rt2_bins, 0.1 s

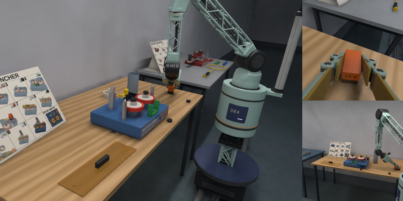R 114 -489 49, -78 -24 -58, -30 95 0, 43. Base. Camera 1726 73 570, -85 -38 -36, -44 89 9

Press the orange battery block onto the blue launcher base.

0 128 128 130 128 128 128 206 128 128 128
